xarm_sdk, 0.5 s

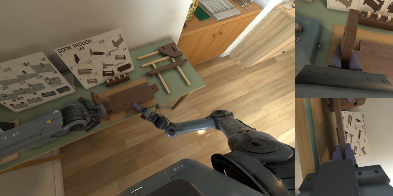R 424 -21 52, 85 53 0, 0 0 100, 14. L 498 187 104, 64 0 -77, 0 -100 0, 18. Base. Camera 211 -22 702, 33 -14 -93, -39 -92 0
right.set_servo_cartesian([423.5, -21.3, 51.9, 89.8, 0.1, 122.3])
right.set_gripper_position(125)
left.set_servo_cartesian([498.4, 187.4, 104.1, -180.0, -40.0, 0.0])
left.set_gripper_position(165)
base.move(0.0, 0.0, 0.0)

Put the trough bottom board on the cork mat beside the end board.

right.set_servo_cartesian([423.7, -8.3, 52.5, 89.3, 0.3, 122.4])
right.set_gripper_position(0)
left.set_servo_cartesian([498.7, 187.3, 103.8, -180.0, -39.8, 0.1])
left.set_gripper_position(0)
base.move(-0.1, 0.0, 0.0)
